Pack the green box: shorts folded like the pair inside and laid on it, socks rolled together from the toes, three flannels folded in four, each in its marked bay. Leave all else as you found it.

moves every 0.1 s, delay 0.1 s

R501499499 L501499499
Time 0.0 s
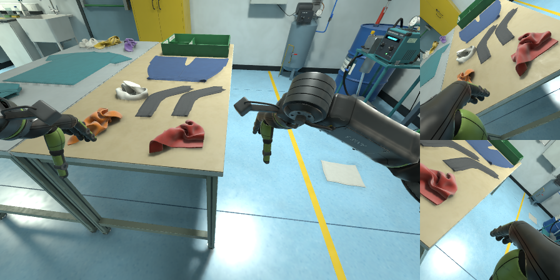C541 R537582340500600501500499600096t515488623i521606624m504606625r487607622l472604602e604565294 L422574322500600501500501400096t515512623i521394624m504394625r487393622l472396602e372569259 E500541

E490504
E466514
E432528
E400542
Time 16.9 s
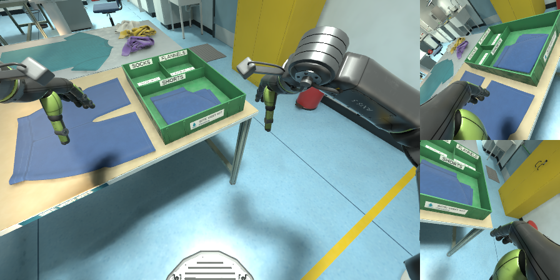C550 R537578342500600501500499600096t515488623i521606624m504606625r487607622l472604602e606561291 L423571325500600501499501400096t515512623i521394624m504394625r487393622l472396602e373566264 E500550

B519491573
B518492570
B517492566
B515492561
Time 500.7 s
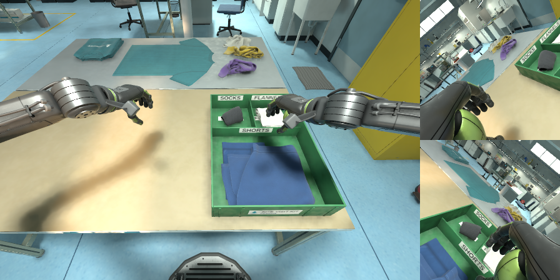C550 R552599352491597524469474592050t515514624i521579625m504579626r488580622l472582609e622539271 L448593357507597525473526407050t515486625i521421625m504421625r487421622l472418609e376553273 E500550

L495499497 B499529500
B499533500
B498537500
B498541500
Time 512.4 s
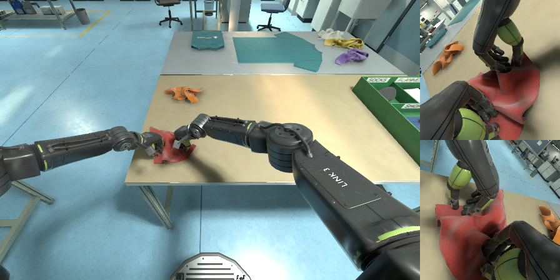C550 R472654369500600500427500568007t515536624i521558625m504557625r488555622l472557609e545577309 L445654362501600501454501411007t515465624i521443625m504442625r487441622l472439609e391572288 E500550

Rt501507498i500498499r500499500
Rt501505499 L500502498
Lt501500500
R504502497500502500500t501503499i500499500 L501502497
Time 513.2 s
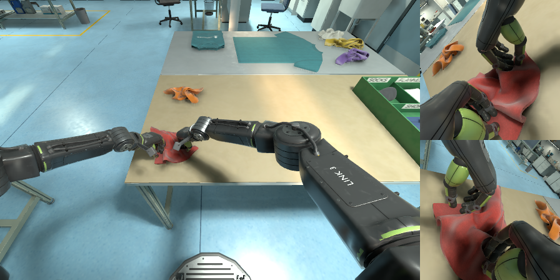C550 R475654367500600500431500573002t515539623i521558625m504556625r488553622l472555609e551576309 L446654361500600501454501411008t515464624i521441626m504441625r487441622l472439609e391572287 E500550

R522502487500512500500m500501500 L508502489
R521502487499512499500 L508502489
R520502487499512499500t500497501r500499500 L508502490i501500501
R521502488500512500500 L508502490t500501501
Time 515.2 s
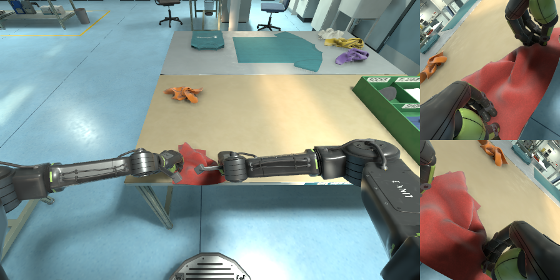C550 R513653339500600501495499600003t516539624i522558626m504555626r488551622l472553609e587581300 L468654338500600500454500411008t515465624i521441625m504442625r487441622l472439609e392581284 E500550

Lt501493498i500502499m500501499
Lt501489497i500504499m500503499
Lt501492497
hold
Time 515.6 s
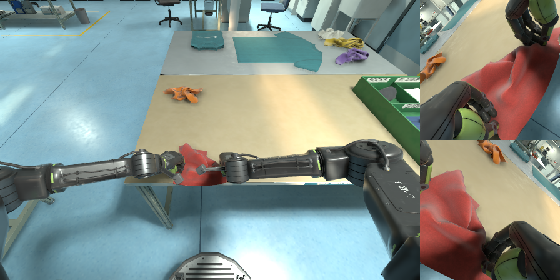C550 R514654338499600501497499600003t516539623i522558625m504555626r488551622l472553609e588581300 L469654337500600500454500411004t516461623i521442624m504442624r487446622l472444609e392581284 E500550

Lt500499500
Lt499501501i500499500
R502502497 Lt499503501m500499500r500501500
R502502493500503500500 L500501495m500499501l500501500
R502502490500506500500 L500501491t500504501i500498501
R501502488499507500500 L501500489
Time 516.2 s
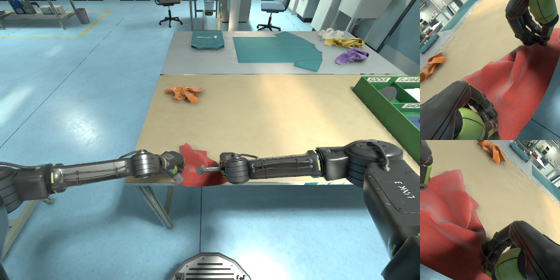C550 R515653337500600501497499600002t516539623i522558625m504555626r488551622l472553609e588581300 L469654337500600500454500411000t516458622i521444624m504444624r487447622l472444609e392582284 E500550

R501502487499507499500t500498501 L501501489t500503501
R501502487500507499500 L501501489
R501502488500507500500 L501501489t500502501
R502502488500507500500 L501501489i500499500e498499498
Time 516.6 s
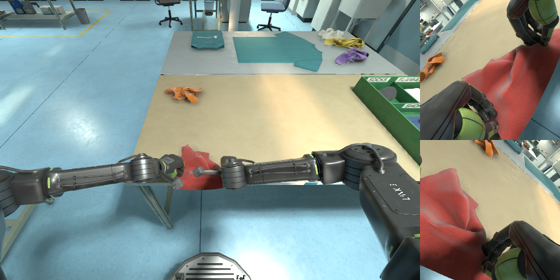C550 R515654333500600500507500600002t515539623i522558625m504555626r488551622l472553609e586584299 L470654334500600500454501411003t515461623i521443625m504443625r487447622l472445609e391582282 E500550

R502502488500507500500 L500501489
L500501492
R501501496 Lt500501500
hold
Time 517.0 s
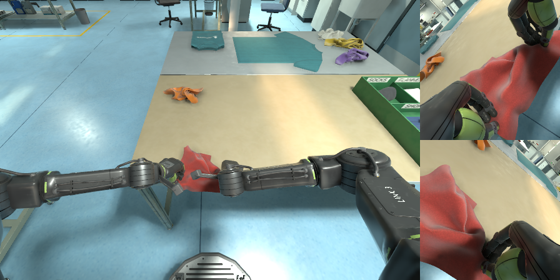C550 R515654329500600500517500598003t515538624i522558625m504555625r488551622l472553609e585586299 L470654330500600500454500411004t515462624i521442625m504443625r487447622l472445609e390582281 E500550

hold
hold
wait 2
R500499499 L500500498
R501493499500498500500 L500494498
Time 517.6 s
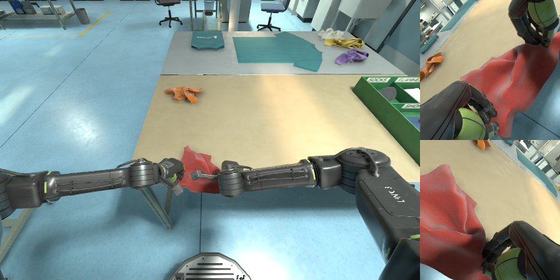C550 R515654329500600500517500598004t515537624i522557625m504555625r488551622l472553609e585586298 L470654330500600500454500411005t515463624i521442625m504443625r487447622l472445609e390582281 E500550

R502487498500495500500 L499487497
R504483498500494500500 L499482498
R504484497501495500500e510487502 L499483497501500500500t500504500i500498500m500496500r500492500l500494500
R504489492506496501500t500499500i499501500m500501500r500502500l500502500 L500488491505497497500
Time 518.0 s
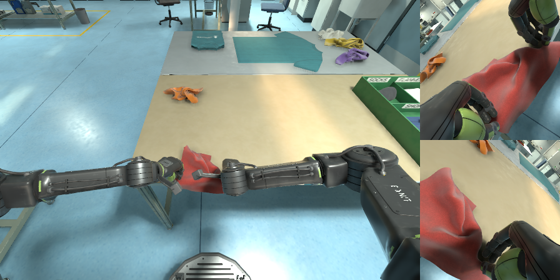C550 R516650328500600500512500599004t515537624i521557625m504555625r488551622l472553609e588583298 L469650329500600500454500411005t515463624i521442625m504443625r487447622l472445609e389580281 E500550

R505494485511496503500t500496500i500504500m500505500r499508500l500506500 L500494485510494494500t500505500i500496500m500495500r500491500l500493500
R506497481513496503500t500494500i500505500m500507500r500508499l500510500 L499497482512492493500l500494500
R506498481514497503500i500505500m500507500r500508500l500509500 L500497481512492492500t500505500i500496500m500496500r500495500l500493500
R506498482514497503500t500495500i500504500m500506500r500508500l500507500 L500498482513493492500
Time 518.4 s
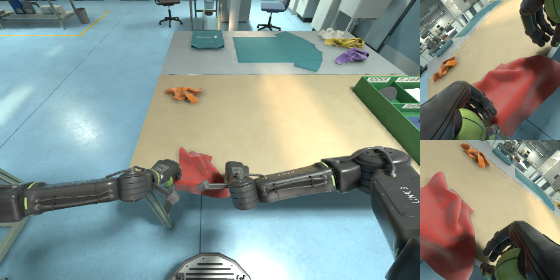C550 R518647325497599511506489599009t515535624i521560625m504558625r487556621l472557609e592583296 L469647325505599510460511409014t515467624i521439625m504438625r487438622l472438609e385583273 E500550

R506498482514497503500t500495500i500505500m500505500r500508501l500507500 L500499482513493493500t500505500i500496500m500496500r500496500l500495500
R506498482514497503500m500504500r500506500e507509490 L500498482512492493500e497513478
R506498483514496503500t500495500i500505500m500505500r500505500l500506500e506509490 L500498482512492492500t500504500i500495500m500496500r500496500l500496500e499513480
R506498483514496503500m500503500e506510489 L500498482513493492500
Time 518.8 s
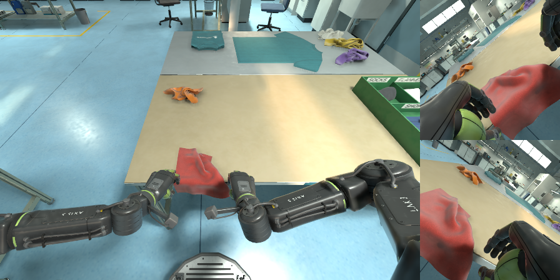C550 R520646317492594534503466594023t515528624i521566625m504566625r488567622l472568609e596588291 L469646318515594531475534409024t515473624i521434625m504434625r487433622l472431609e383590263 E500550

R505499483514497504500t500496500i500503500m500503500r500503500l500504500e507515484 L500499482513493493500t500503500i500497500m500497500r500497500l500497500
R504502487515497504500e507519479 L501502487513495494500m500498500
R503507492515498503500t500497500i500502500m500503500r500503500l501502500e506520478 L502506491514497496500t500503500i500498500m500497500r500498500l500498500
R502508495515498502500m500502500r500502500e504519478 L502508493515498497500
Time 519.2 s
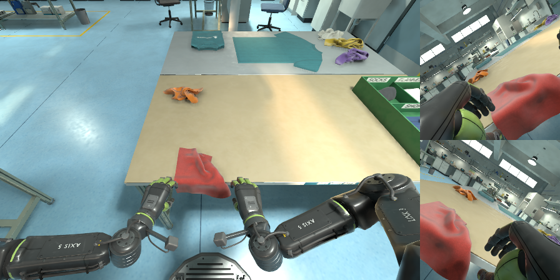C550 R522645312486586550500450587030t515524624i521570625m504570625r487570622l472573609e599594285 L469645312521586547487550415031t515476624i521430625m504430625r487430622l472428609e383596255 E500550

R502508496515498502500t500497500i500503500m500502500r500502500l500502500e503517479 L502508493515498497500t500503500i500497500m500497500r500497500l500497500
R503509495515497503500e500515484 L502508493514498496500r500498500
R502509495515497503500t500498500i500502500m500502500r500502500l500503500e499514485 L502508493514498496500t500502500i500498500m500498500r500497500l500497500
R502508495514497503500e498515483 L502508493515498496500
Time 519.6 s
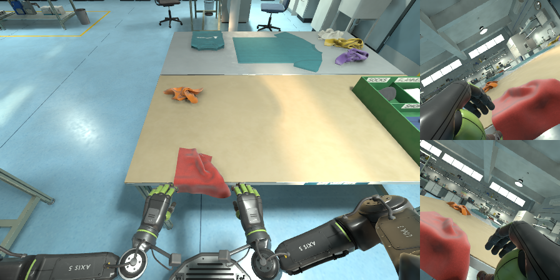C550 R523649311481570569500430571037t515521624i521573625m504572625r487573622l472575609e600602276 L470649310524570567494570429037t515479624i521427625m504427625r487427622l472425609e387602250 E500550

R502507495513498503500e498514483 L502508494514498497500r500499500
R501504497509499502500e498509489 L501505496508499498500
R500501499
hold
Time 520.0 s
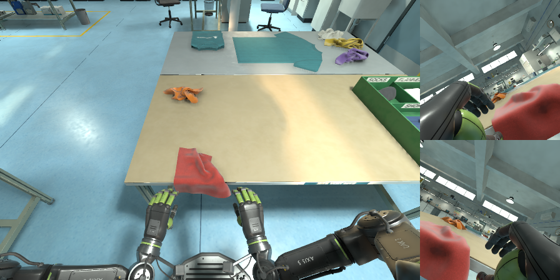C550 R523651310476557579500419558039t515520624i521574625m504574625r487575622l473577609e599607270 L470651309524556579499581442039t514480624i521426625m504426625r487425622l472423609e392608248 E500550

L500500500
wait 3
R500500500
hold
hold
R500499499
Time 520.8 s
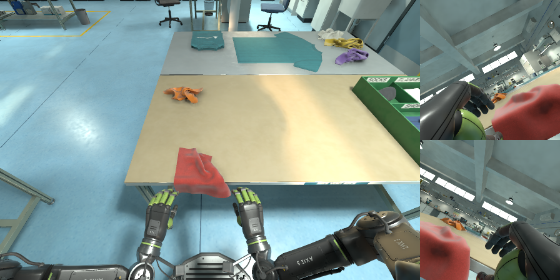C550 R523652310476555580500418557039t515520624i521574625m504574625r487575622l473577609e598607270 L470651309525556579500582442039t514480624i521426625m504426625r487425622l472423609e392608248 E500550

hold
R499498500498499499500t500496500i500503500m500503500r500503500l500503500 L500498500499500501500t501503500i500497500m500497500r500497500l501497500
R497497502495499497500 L500496502496501503500
R497495503494498495500t500494500i500506500m500506500r500505500l500505500 L499495504494501505500t500506500i500494500m500495500r500495500l500495500
R497494503493498495500r500504500 L499495504493502505500
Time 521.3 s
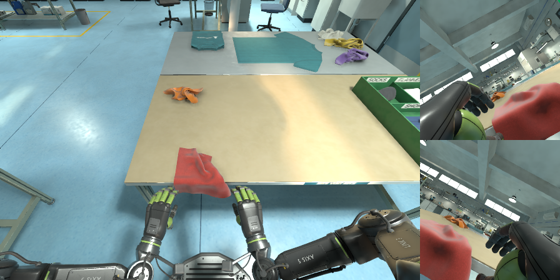C550 R522651310477560577497421561045t515517624i521577625m504577626r487577622l473580610e599606271 L470651309524560577497579439044t515483624i521424625m504423625r487422622l473420609e391607249 E500550

R496495503493498495500t500495500i500506500m500506499r500506500l500505500 L500495504493502505500t500506501i500494501m500494500r500495500l500496500
R495495503493498495500 L500495504493502505500m500496500l500497500
R496495502493498495500t501494500i500505500m500505500r500506500l500504500 L499494504493502505500t500505500i500495500m500494500r500494500l500495500
R497495502493498495500 L499494504493502505500
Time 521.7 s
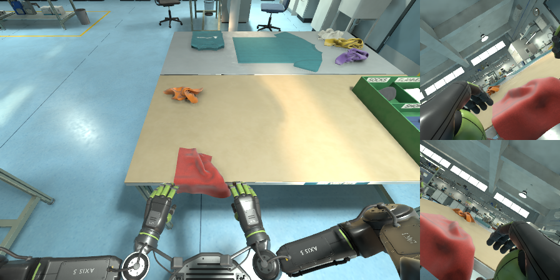C550 R520650311479568570490427568056t514512624i521583625m504583625r487583622l472585610e601603273 L470650310521568570490573432056t515489624i521417626m504418625r487417622l472415609e388603250 E500550

R497495503493498496500t500494500i500505500m500505500r500505500l500504499 L500495503493502505500t500506500i500495500m500495500r500494500l500495499
R496495503493498496500l500504499 L500495504493502504500
R496495503493498495500t500495500i500506500m500505500r500505500l500505499 L500495504493502504500t500506500i500495500m500495500r500495500l500495498
R496495502493498495500l500504499 L499495504493501505500
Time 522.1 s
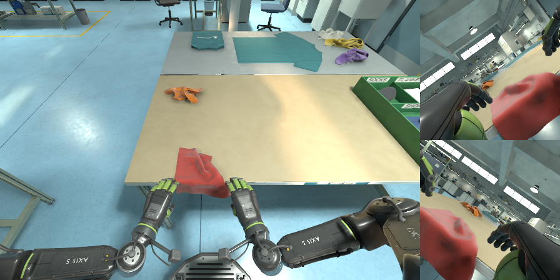C550 R519648312483577561483437576068t515505624i521588625m504589625r487589622l472591609e602600275 L469648312518577561482563424069t515495624i521412626m504412625r487410622l472409608e385600252 E500550

R495497503494499496500t500495500i500505500m500505500r500505500l500504498 L500497504495501504500t500505500i500495500m500495500r500495500l500496499
R495502505e495498508 L501501505497501502500l500497499
R495505507t500495500i500504500m500505500r500505500l500504498 L501505506t500505500i500495500m500495500r500495500l500497499
R496507508 L501507507
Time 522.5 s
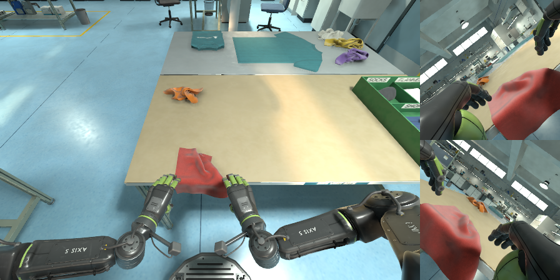C550 R517648314486582555479443579079t515500624i521594625m504594625r487594622l472595607e601598278 L469648314515582555478557421080t515501624i521406626m504406625r487405622l472404607e385598254 E500550

R496507507t500495500i500505500m500505500r500505500l500504499 L501507507t500504500i500496500m500495500r500496500l500497498
R495506506 L501506507i500497500
R495506507t500496500i499504500m500505500r500504500l500503499 L502506507t500504500i500496500m500495500r500496500l500496498
R496506507t500497500 L502506507i500497500m500497500
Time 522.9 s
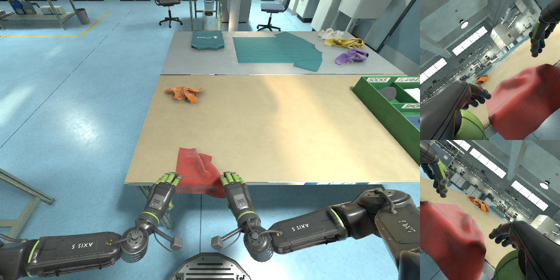C550 R515652318486582555479443579090t515494624i521600625m504599625r487600622l472599605e599599280 L470651318515582555478557421090t515505624i521401626m504401625r487401622l473404606e386599256 E500550

R496506507t500496499i500504499m500505500r500505500l500504498 L501507507t501504499i500496499m500495500r500495500l499494497
R496507507m500503500 L501507506m500497500
R496508505i500502500 L501507504l500498499
R498509502e495502503 L501508501t500501500
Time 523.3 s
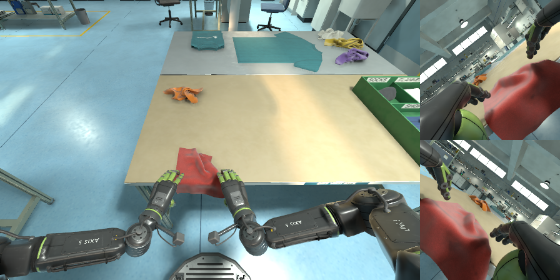C550 R513654321486582555479443579096t515490624i521603624m504604625r487605622l472603603e596600281 L470654321515582555478557421096t515509624i521398626m504396625r487396622l472398603e388601257 E500550

R500510500 L500510499
R501510499 L500511499e504503502
R500511499 L500511499e504503502
R500510499 L501510499e504504501
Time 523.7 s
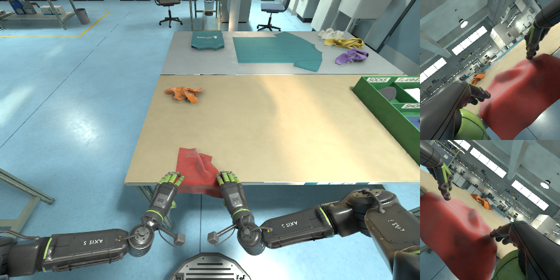C550 R512660322486582555479443579096t515490623i521604625m504604625r487605622l472603603e594602281 L470660321515582555479557421096t515510624i521399626m504396625r487395622l472397603e390602257 E500550

R501508499 L501508498
L500504499
Li500497499
Li500497499
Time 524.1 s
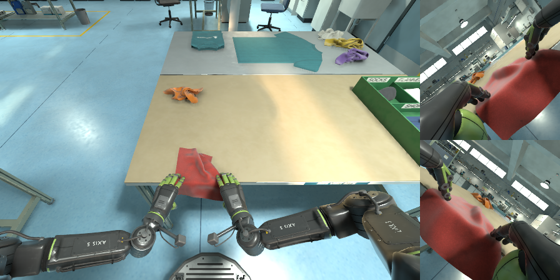C550 R512662322485582556479443579096t515490623i521605624m504605625r487605622l472603603e593603280 L470662321515582555479557421096t515510624i521398625m504396625r487395622l472397603e391604257 E500550

hold
Ri500498501
hold
hold
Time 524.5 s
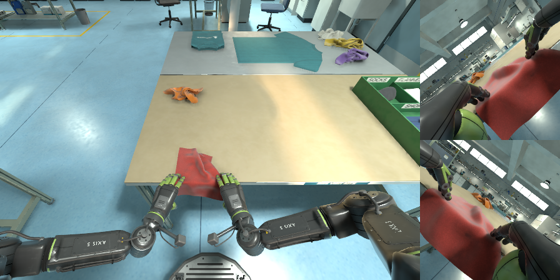C550 R512662322485582556479443579096t515490623i521605624m504605625r487605622l472603603e593603280 L470662321515582555479557421096t515510624i521396625m504395625r487395622l472397603e391604257 E500550

R500502499i500497501m501499500 L500501499
R500504499 L500503500m501501500
hold
Ri500496501m500497501
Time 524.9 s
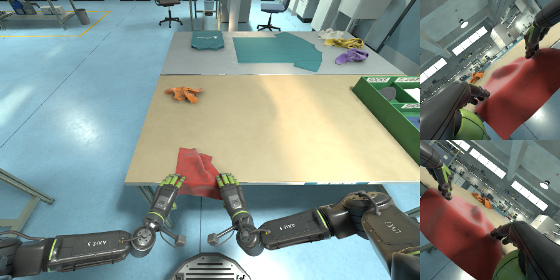C550 R512663322485582556479442579096t515490623i521606624m504606625r487605622l472603603e593603280 L470663322515582556479558421096t515510624i521395624m504394625r487395622l472397603e391604257 E500550

R500502500i500495502
Ri500494502 Lm500503501
hold
Ri500494502m500497501
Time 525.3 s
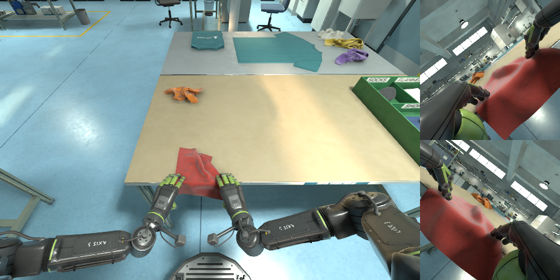C550 R512663322485581556479442579096t515490623i521606624m504606625r487605622l472603603e593604280 L470663322515582556479558421096t515510624i521395624m504394625r487395622l472397603e391604257 E500550

Ri500493502m500496501
Li500501500
Lm500503500
Lm500504500
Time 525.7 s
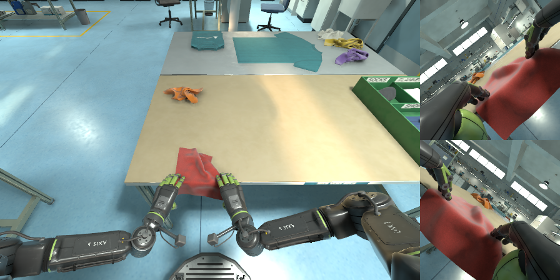C550 R512663322485581556479442579096t515490623i521605624m504605625r487605622l472603603e593604280 L470663322515582556479558421096t515510624i521396625m504395625r487395622l472397603e391604257 E500550

Ri501493502 L500502499
Lm500503501
R501503502 L500502501
R501503505i500493502 L500502505
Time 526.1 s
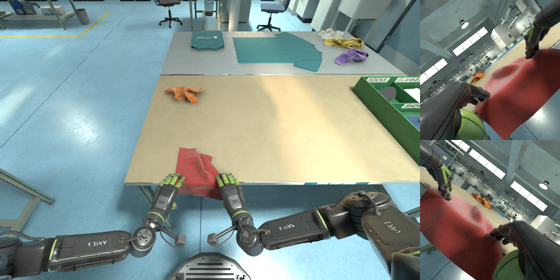C550 R512663322485581557480442579096t515490623i521605624m504605625r487605622l472603603e593604280 L470663322515581556479558421096t515510624i521397625m504396625r487395622l472397603e391604257 E500550

R501503507i500493502m500497501 L500502508
R502503509i500493502 L500503509
R502503509 L500503509i500498499
R502504509 L500503509
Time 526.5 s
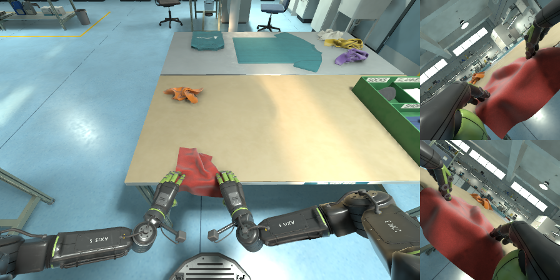C550 R512663325485581557479441578096t515490623i522603625m504604626r487605622l472603603e593603281 L470663325515581556479558422096t515510624i521397625m504396625r487395622l472397603e392604259 E500550

R502504509i499493501 L500503509
R502504509i499492501 L499502509
R502504509i499492502m500498500e498496506 L499502509m500502501
R502504509i499491502 L499503510i501497498
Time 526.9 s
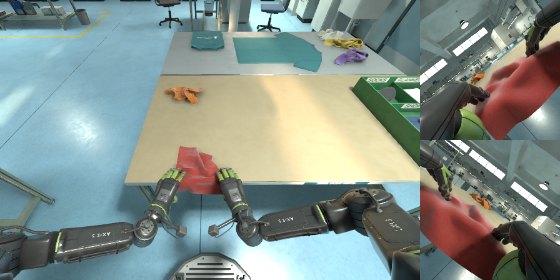C550 R513663328485581557479441578096t515490623i522602625m504603626r487605622l472603603e593602282 L470663328515581556479558422096t515510624i521397625m504396625r487395622l472397603e392604260 E500550

R502504509i499489503m500499500 L500503509m499501500
R502504509i499488503 L500503508i501496498
L500502506i500496498
Ri499488502m500500501 Li500496498
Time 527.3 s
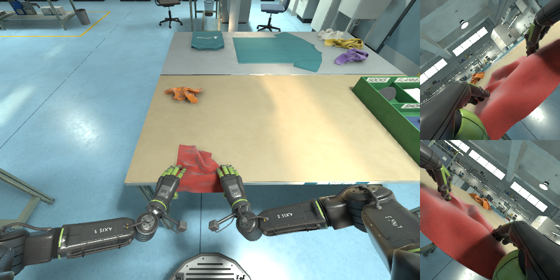C550 R513662332485581557479441578096t515490623i521601626m504603625r487605622l472603603e593601284 L470663332515581556478558422096t515510624i521396625m504395625r487395622l472397603e393604262 E500550

Rm500501500 Li500496498m500503501
Li500496498
R501505501 Li500496498
Ri498489502 Li500496498
Li500496498m501504501
Li500496498
Li500496498
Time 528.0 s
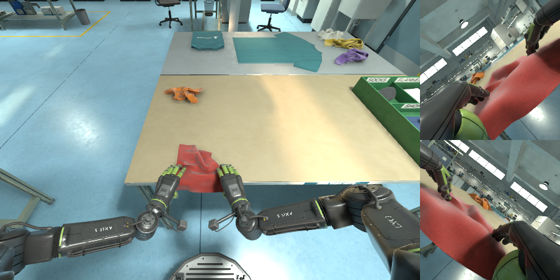C550 R513662332485581557479441578096t515490623i521600625m504604625r487605622l472603603e592601284 L470663332515581556478558421096t515510624i521395624m504395625r487395622l472397603e393604262 E500550

Li500496498
Rm500501500
hold
Ri500489503 Lm500505501
Li500495498
Ri500489502
Rm500499500 Li500498499
Li500502501
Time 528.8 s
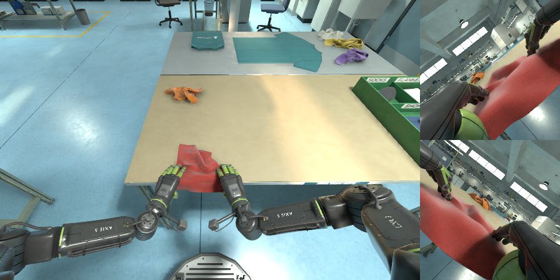C550 R513662332485581557479441578096t515490623i521601626m504605625r487605622l472603603e592601284 L470663332515581556479558421096t515510624i521392623m504395625r487395622l472397603e393604262 E500550

R502504500 Li500503501
hold
L500502500i500502501
Lm500505501
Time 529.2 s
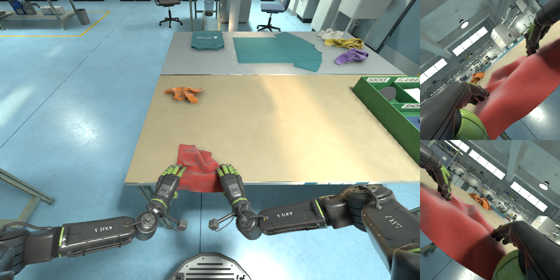C550 R513662332485581557479441578096t515490623i521601625m504605625r487605622l472603603e593601284 L470663332515581556479558421096t515510624i521395624m504395625r487395622l472397603e393604262 E500550

hold
hold
hold
hold
Li500502501
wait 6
Lm500504500
hold
hold
hold
hold
Li500503501
Lm500504501
hold
hold
hold
Lm500505502
hold
hold
Li500503501
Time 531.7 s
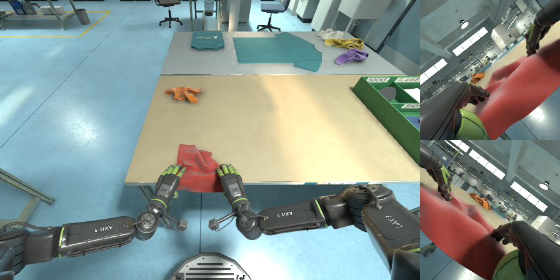C550 R513662332485581557479441578096t515490623i521601625m504605625r487605622l472603603e593601284 L470663332515581556479558422096t515510624i521396625m504396626r487395622l472397603e393604262 E500550

hold
Lm500504501
Rt500502501i499487503m500498500r500497500l500499501 Lt500499500i500503501m500504500l500501500
R502504500499500500500 L500502500500500500500t500496501m500501500r500505500l500504502
R501504501500500500500t500503501m500499500r500499500 L501502501501500500500t500486503i500508502m500504500r500507500l500504502
R501504502501501500500t500507501i500495501m500499500r500494500l500496502 L501501501501499499500t500495501i500501500m500501500r500505500
R501504502501501500500t500515502i500494501m500497500 L501501501502499499500t500487502i500506502m500504501
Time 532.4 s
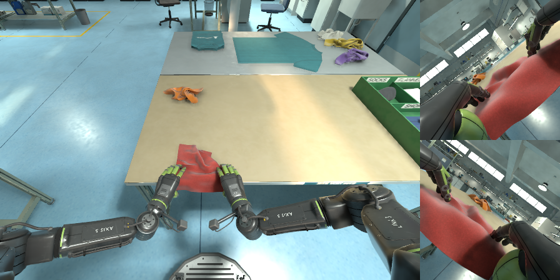C550 R513662332484580558480440577094t515492624i521599626m504603625r487603622l472602604e592601284 L471663333515580558479560423089t515502626i521398625m504397625r487401622l472401605e393604261 E500550

R501503502501501500500t501527502i500487502m500493501 L501501501502500500500t500503499i500504500m500505500l500499500
R501502502501501500500t502538498i499478502m500488501r500498500l500498501 L501500501502500500500t500495500i500507501m500503500r500503500l500502501
R501502502502501500500t502532496i499477501m500489500r500498500l500498501 L501500501502500499500t500486501i500511502m500505500
R501502500502500500500t501523494i499478500m500486499r500495500l500496502 L501500501503499499500t500503499i500503500m500501500r500503500
